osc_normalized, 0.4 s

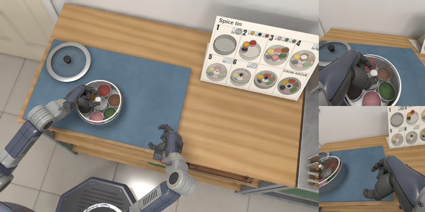R 403 -261 141, 20 67 -72, 96 -29 -1, 37, tips 15 12 124, 15 82 126, 6 44 74, -10 40 66, -21 39 59. L 500 -3 112, 18 -67 -72, -97 -26 0, 8, tips 15 -31 124, 16 -62 125, 7 -45 63, -10 -42 56, -22 -42 51. Base. Camera 164 -326 1212, 31 7 -95, 23 -97 0

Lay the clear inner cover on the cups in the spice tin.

[-0.080, -0.191, 0.019, 0.127, -0.062, 0.038, 0.24, 0.000, 0.000, 0.000, 0.000, 0.000, 0.000, 0.000, 0.000, 0.000, 0.000, 0.000, 0.000, 0.000, 0.000, 0.000, -0.001, -0.003, 0.001, 0.000, 0.000, 0.000, 1.00, 0.000, 0.000, 0.000, 0.000, 0.000, 0.000, 0.000, 0.000, 0.000, 0.000, 0.000, 0.000, 0.000, 0.000, 0.000, 0.000, 0.000, 0.000]
